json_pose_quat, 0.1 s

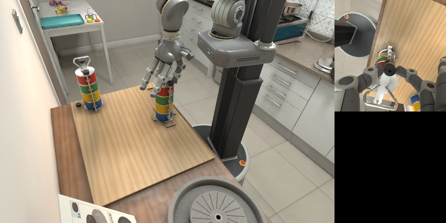R 379 216 252, 0 0 -100, 88 47 0, 25, tips 0 -26 175, 30 110 169, 0 22 177, -30 113 166. Base. Camera 569 918 701, -19 -74 -64, -97 24 1
{"arm": {"position": [0.379, 0.216, 0.252], "rotation": [0.001, 0.514, 0.858, 0.000], "gripper": 0.025, "thumb": [0.000, -0.026, 0.175], "index": [0.030, 0.110, 0.169], "middle": [0.000, 0.022, 0.177], "ring": [-0.030, 0.113, 0.166]}, "base": [0.000, 0.000, 0.000]}

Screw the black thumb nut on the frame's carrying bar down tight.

{"arm": {"rotation": [0.001, 0.510, 0.860, 0.000], "index": [0.030, 0.112, 0.168], "middle": [0.000, 0.021, 0.177]}}
